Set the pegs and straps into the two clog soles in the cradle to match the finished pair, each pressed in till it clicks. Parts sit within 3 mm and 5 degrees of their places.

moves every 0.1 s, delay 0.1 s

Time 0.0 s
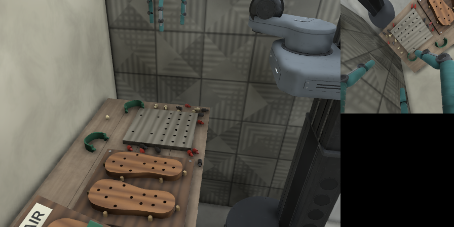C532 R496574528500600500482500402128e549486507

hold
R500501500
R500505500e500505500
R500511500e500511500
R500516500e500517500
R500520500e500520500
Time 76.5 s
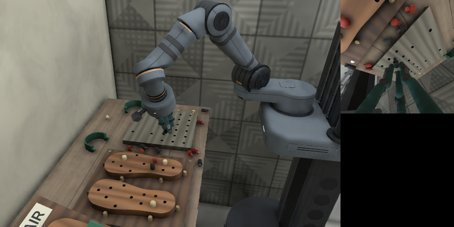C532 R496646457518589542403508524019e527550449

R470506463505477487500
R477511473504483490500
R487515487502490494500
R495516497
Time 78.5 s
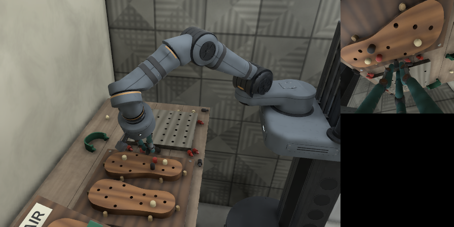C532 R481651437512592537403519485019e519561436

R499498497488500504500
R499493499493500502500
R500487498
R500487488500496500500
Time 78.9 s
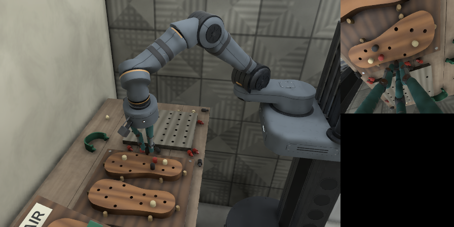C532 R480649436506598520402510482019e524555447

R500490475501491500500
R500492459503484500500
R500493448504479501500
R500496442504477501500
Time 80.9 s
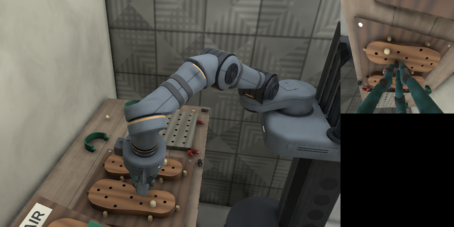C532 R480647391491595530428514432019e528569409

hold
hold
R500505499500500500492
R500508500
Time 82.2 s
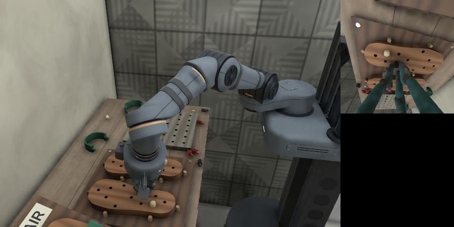C532 R480651391490595530428514432019e527570409

hold
hold
R499498500
R500489500
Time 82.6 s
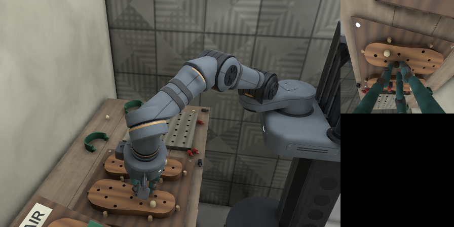C532 R480651391490595530428514432028e528570409

R502481504
R507482519498502500500
R512488536497505500503
R516493549496506500500
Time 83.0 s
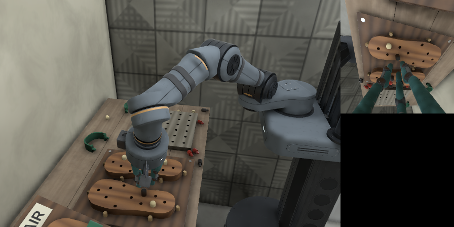C532 R482644396490595529426513434028e529564413

R520497553495507500500
R521500554495507500500
R521500554495507499500
R521500555495507499500
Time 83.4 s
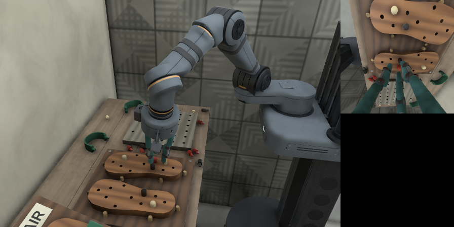C532 R489643416491597523421508439031e535550436

R520500555496507499500
R520500555496507499500
R520500554496507498500
R520500554496506498500e519490546
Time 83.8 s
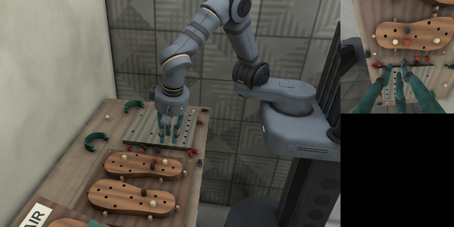C532 R499643442494599516414503448031e543541457

R520500554496506499500
R521500555496507499500
R520500553496507498500
R519502552496506498500
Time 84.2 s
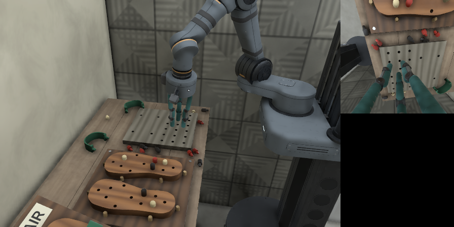C532 R507643463496599511410501456031e553536477

R518504553497506499500
R518506551497506499500
R518507549497505499500
R518509548498504499500
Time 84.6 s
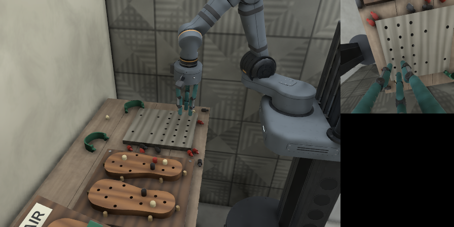C532 R516645488498600504406500465031e562534491

R517510546498504499500
R516511543499503499500
R515511540499503499500
R511510531
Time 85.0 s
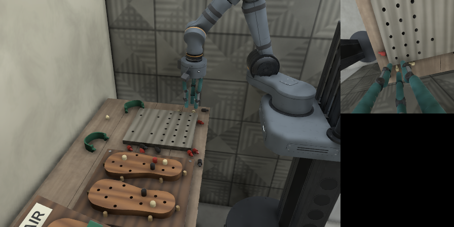C532 R524650508499600501405500470031e566535502

R507507521500501500500
R504504511
hold
hold
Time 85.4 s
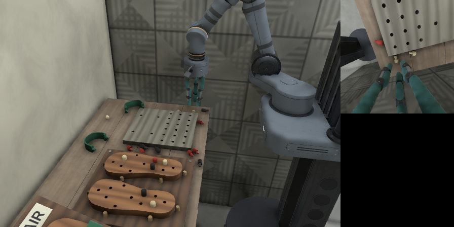C532 R527652516500600500404500471031e566536507

hold
hold
R499511500500496499500
R499521501500492499500
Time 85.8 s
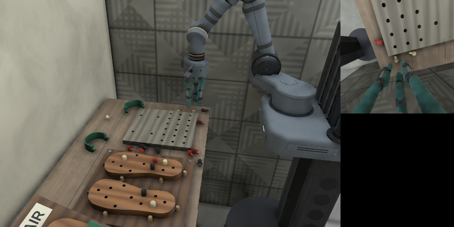C532 R526653516500600500404500470031e566536507

R499523501500493500500
R500517500
R501509500
R500503500500500500486
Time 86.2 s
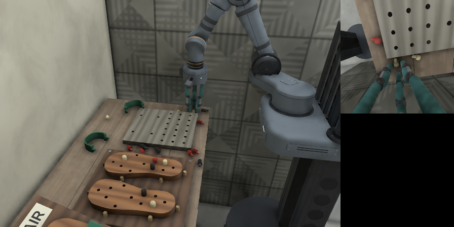C532 R526661516500600500407500463031e559539508

hold
hold
hold
hold
hold
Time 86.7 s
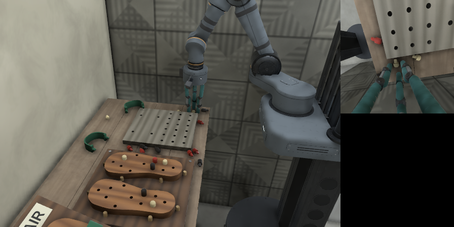C532 R526662516500600500407500463031e559539509

hold
hold
hold
hold
R500498500
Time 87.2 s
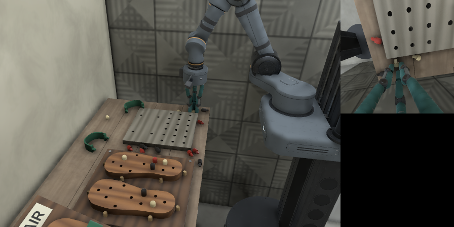C532 R526662516500600500407500463019e559539509

R500488499
R498476496501500500500
R491468485503501499500
R484467472505502498500
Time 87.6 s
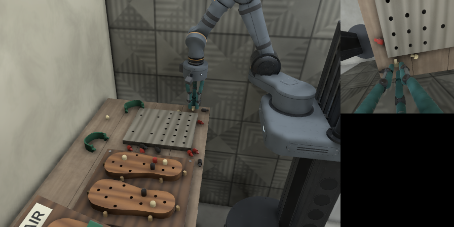C532 R526655515500600501407501463019e563537507

R477478459507503497500
R473491452509503497500
R471498449510504497500e465508463
R470500449510504497500
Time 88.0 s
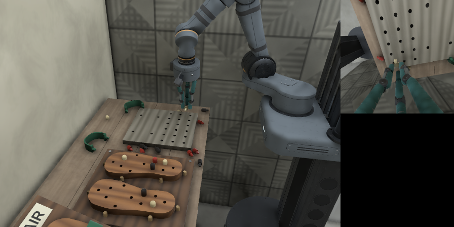C532 R517647500504599510406507467019e559535495

R472501450509503498500
R471501449509503498500
R471500449509503498500
R472501450509503498500
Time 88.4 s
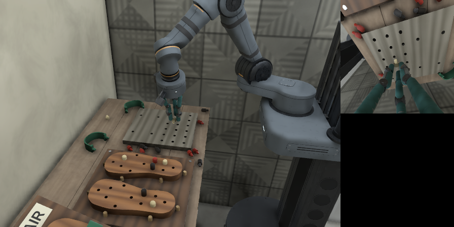C532 R503647475510596526405516475019e542541476

R472501451509503499500
R472501450510503499500
R472501450510503499500
R473502453509502499500
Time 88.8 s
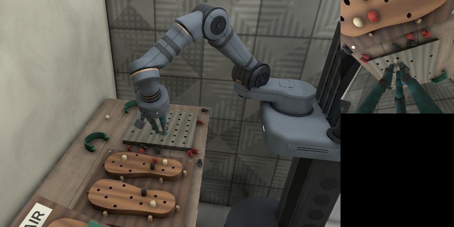C532 R490647453514591539404523483019e527551453

R478507463507502500500
R484513474505501500500
R492516487
R497516496
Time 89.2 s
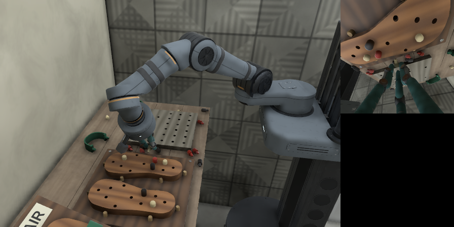C532 R482651439517586547404526488019e517566433

R499509501
R500503501
hold
R500500500500500500500
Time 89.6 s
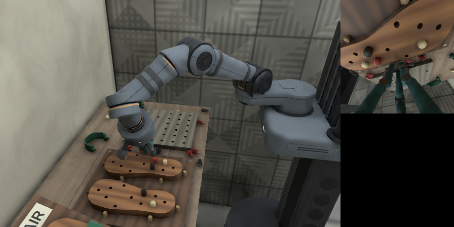C532 R482654438516587547404525488019e516569432

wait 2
R498500498
R497499495
R498497495498500501500
R499495496494500502500
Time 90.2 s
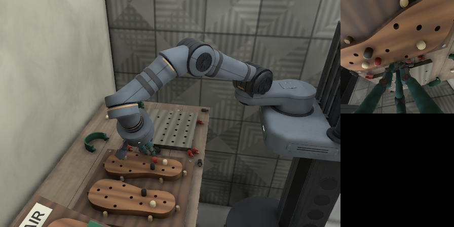C532 R481654438517587547404525488019e516570431

R499494495488500504500
R499494495484500506500
R499496496485500505500
R499496497487500504500
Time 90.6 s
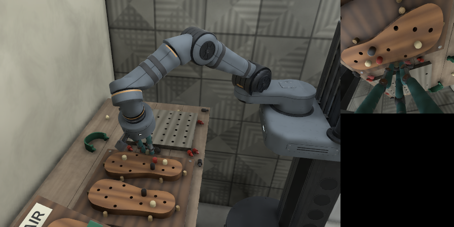C532 R480652436512592537403519485019e520562439

R499492498492500502500
R499487498497499501500
R495488492499492500500
R490491483498482500500
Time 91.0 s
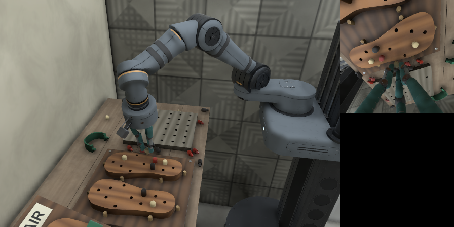C532 R480648435507597522402511482019e523557446

R484493472497472500500
R479493465496463500500
R477494461497459501500
R477496462498457502500
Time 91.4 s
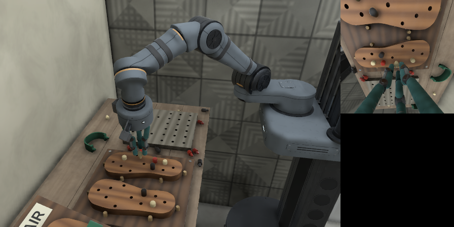C532 R475645426500598519413510452019e523558440

R478497462499457503500
R478499463501458503500
R478501462502459504500
R478504462503461505500
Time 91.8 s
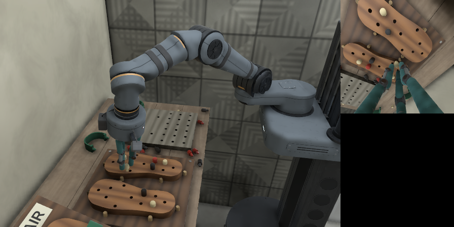C532 R464643408486598513466508406019e522562431

R478506464503467505500
R480507468503475504500
R485507475502484502500
R490505483501490502500
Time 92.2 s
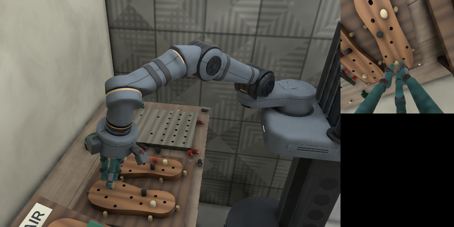C532 R455646392475597508514512402019e520570421

R494502492
hold
hold
hold
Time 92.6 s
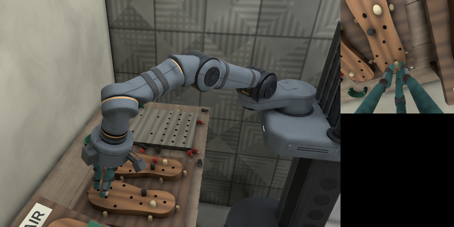C532 R452647388473596507523514404019e519574417

hold
R500503501500500500495
R500505501
R498506501
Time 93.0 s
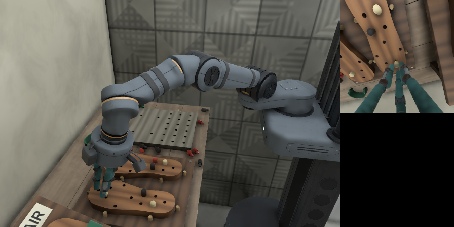C532 R452648388473596507522513403019e519573418

R497505501
R499505500
R500504500
R500504500501500500500
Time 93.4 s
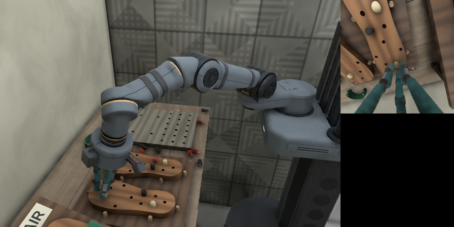C532 R451649388473596507523513404019e518574418

hold
hold
R500505500500500500492
R500509500
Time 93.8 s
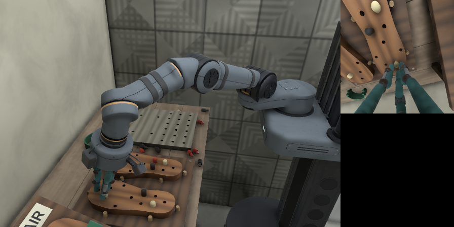C532 R451650388473596508523514404019e518575417

R500511500
R500511500
R499511500
hold
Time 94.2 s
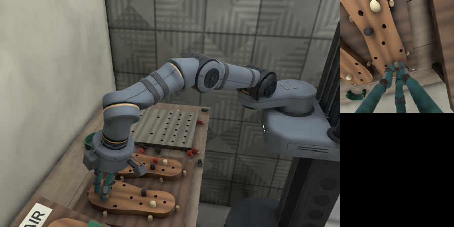C532 R451651388472596507523514404018e518575418

hold
R500504500
R500501500500500500510
R500500500500500500509
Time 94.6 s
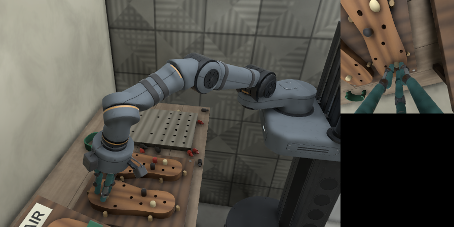C532 R451652388472596507523514404018e518575418

hold
hold
R500498500
R500490501
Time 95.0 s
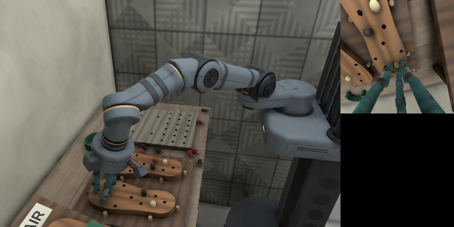C532 R451652388472596507523514404027e519575418

R502481504500500499500
R512482518500499498500e506481520
R521490534500499497503
R527496546499499496500
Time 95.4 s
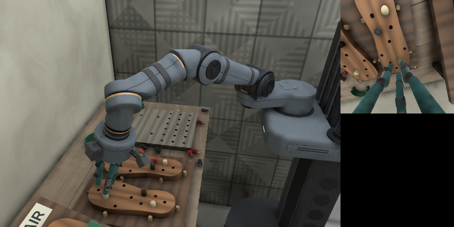C532 R453646391473596507524514404027e520570421

R530499547499498495500
R531500547500498495500
R531500547500498495500
R530500548499498494500
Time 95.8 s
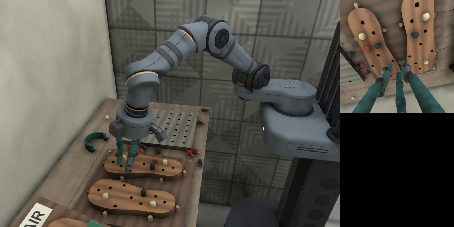C532 R466645411478597506527512404030e527557440

R530500548499499494500
R530500548500499495500
R530500547500498495500
R531500547500498494500
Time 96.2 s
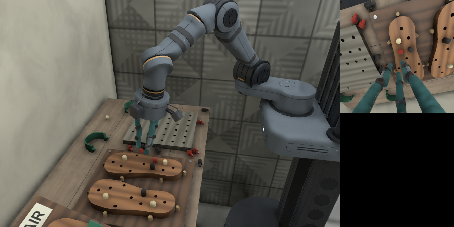C532 R479645431484599504530509405030e535548457

R530501547500498494500
R530501547500498495500
R530500547499498495500
R530500547499499495500
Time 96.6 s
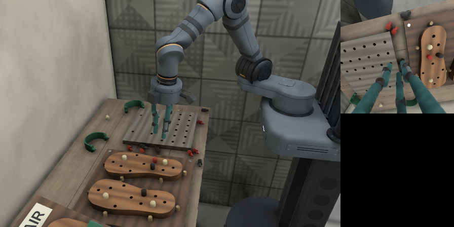C532 R494645454491600502534505406030e544541472

R529500548500499495500
R529501547500498495500
R529502545500498495500
R528503545500499496500
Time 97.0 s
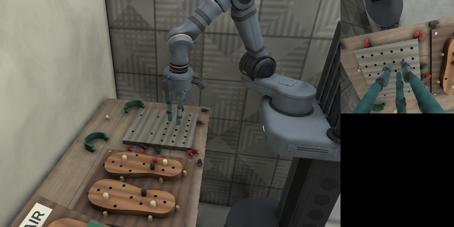C532 R507645474497600501537502407030e554537486

R528504544500499496500
R527505543500499496500
R526506542500499497500
R525507541500499497500
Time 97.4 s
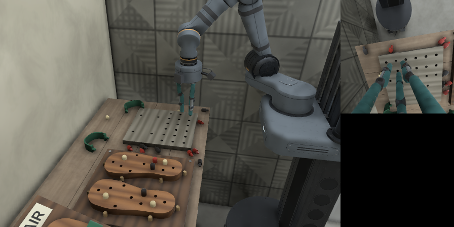C532 R518647491502600500538500408030e561536496

R525507540500499497500
R524508537500499497500
R523508534
R518507528
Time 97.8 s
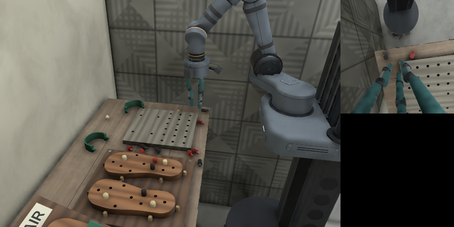C532 R530651510506600499540497408030e567535504

R512504520500500499500
R505502509
R501501502
hold
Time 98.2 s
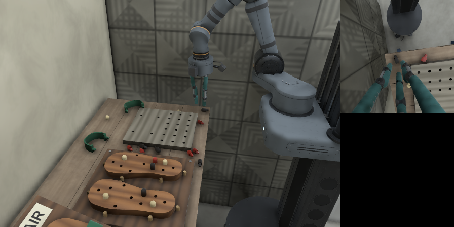C532 R535652517507600499540496408031e569536509

hold
hold
R500511499501496500500
R501521499501493500500
